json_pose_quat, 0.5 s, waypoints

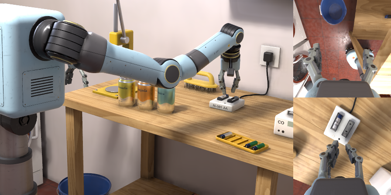R 695 -385 88, 27 13 -95, 55 -83 4, 20. L 614 357 -29, 0 0 -100, 0 -100 0, 104. Camera -864 -1248 595, 74 60 -30, 63 -78 2
{"right": {"position": [0.695, -0.385, 0.088], "rotation": [0.024, -0.945, -0.289, -0.149], "gripper": 0.020}, "left": {"position": [0.614, 0.357, -0.029], "rotation": [0.000, 1.000, 0.000, -0.001], "gripper": 0.104}}

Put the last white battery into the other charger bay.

{"right": {"position": [0.623, -0.427, 0.089], "rotation": [-0.005, -0.793, -0.595, -0.129]}, "left": {"position": [0.614, 0.356, -0.029], "rotation": [0.000, 1.000, 0.000, 0.000]}}
